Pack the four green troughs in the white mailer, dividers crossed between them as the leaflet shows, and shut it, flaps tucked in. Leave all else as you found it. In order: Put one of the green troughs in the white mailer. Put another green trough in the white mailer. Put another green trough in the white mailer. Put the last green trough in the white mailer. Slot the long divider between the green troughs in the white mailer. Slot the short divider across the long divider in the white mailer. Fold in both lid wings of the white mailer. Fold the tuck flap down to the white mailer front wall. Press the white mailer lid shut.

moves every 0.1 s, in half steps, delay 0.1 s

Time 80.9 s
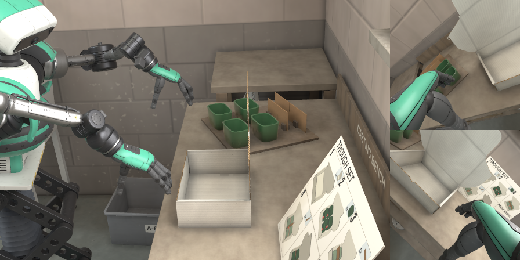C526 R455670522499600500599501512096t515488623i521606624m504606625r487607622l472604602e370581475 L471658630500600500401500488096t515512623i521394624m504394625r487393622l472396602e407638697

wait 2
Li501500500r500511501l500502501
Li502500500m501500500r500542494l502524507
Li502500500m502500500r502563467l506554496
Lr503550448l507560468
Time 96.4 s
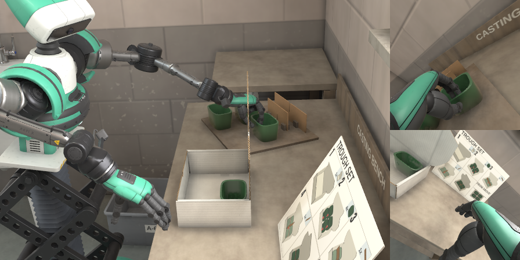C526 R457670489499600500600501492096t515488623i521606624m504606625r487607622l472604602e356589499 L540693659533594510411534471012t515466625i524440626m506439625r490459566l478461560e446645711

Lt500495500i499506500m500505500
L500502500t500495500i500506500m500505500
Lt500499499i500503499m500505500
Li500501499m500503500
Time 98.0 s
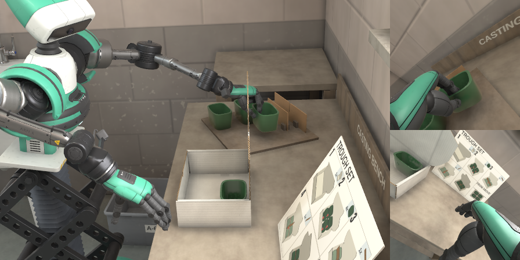C526 R457670489499600500600501492096t515488623i521606624m504606625r487607622l472604602e356589499 L540681659533594510411534471000t514460624i524447626m507446625r490459557l479460552e446642712

L456436473501506502500e497478512
L431470456501510502500t507460476r499499499l500499499e494492512
L414488446500512500500e491498511
L405498440500514503500e493504507
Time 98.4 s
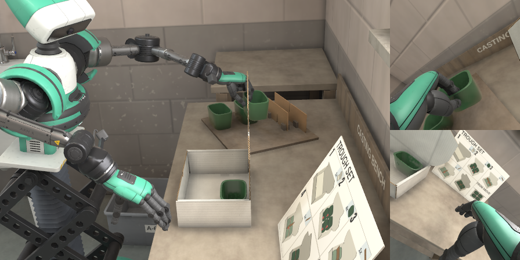C526 R457670489499600500600501492096t515488623i521606624m504606625r487607622l472604602e356589499 L529670652532594508409534476000t514460624i524447626m507445625r490458556l478459551e445637715

L405498440500514503500e498504501
L408500438501512502500e506506491
L416498435501512502500e513508481
L430498427500514503500e522510469
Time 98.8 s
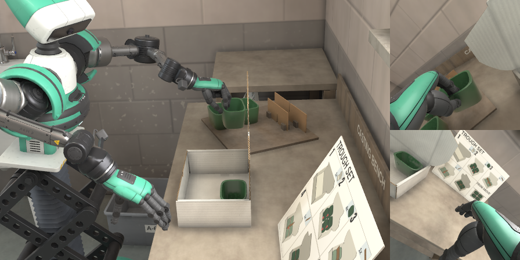C526 R457670489499600500600501492096t515488623i521606624m504606625r487607622l472604602e356589499 L509670639532595506407533485000t514459624i524447626m507445625r490458556l478458551e445638715

L444502422500514503500m497520487r500499500e530512456
L460500418500512503500e535510443
L474498413498512501500e536508434
L486500409500512500500e536506427
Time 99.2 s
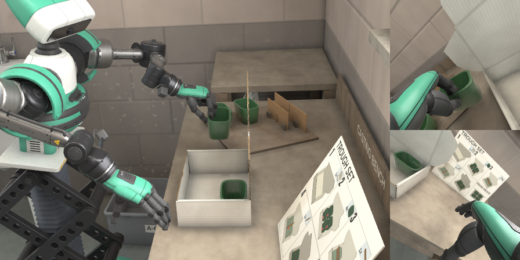C526 R457670489499600500600501492096t515488623i521606624m504606625r487607622l472604602e356589499 L498670622531595502405531494000t514459624i524447626m507445625r490457556l478458551e451640706

L492500407500512500500e533506422
L494498406498512501500e527504421
L492498407498512501500e521502420
L492498407500512500500t508460477e517500421
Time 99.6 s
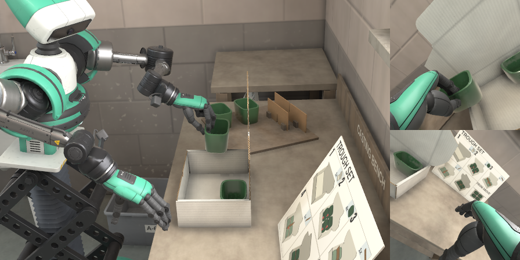C526 R457670489499600500600501492096t515488623i521606624m504606625r487607622l472604602e356589499 L496671601529596500404529503000t514459624i524447626m507445625r490457556l478458551e458642690

L492498414500510500500e512500427
L496498446e506500456
L497498482497502500500e502500489
hold
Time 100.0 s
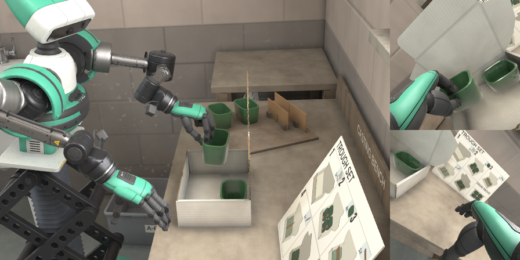C526 R457671489499600500600501492096t515488623i521606624m504606625r487607622l472604602e356589499 L495671586529596498405529508000t515459624i524447626m507445625r490457556l478458551e460642675

hold
hold
Lm497521486
L514514499499498496500
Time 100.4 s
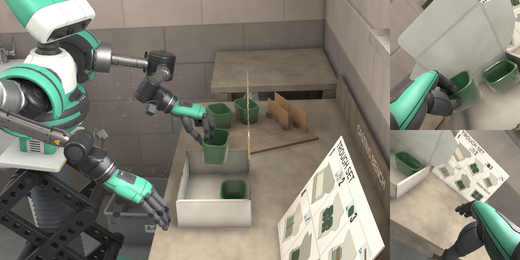C526 R457670489499600500600501492096t515488623i521606624m504606625r487607622l472604602e356589499 L495671587529596497405529508000t515459624i524447626m507445625r490457556l478458551e460642675

L537542500497492492500
L550562498494490492500
L550568498493490490500
L536570499496494491500e491526491
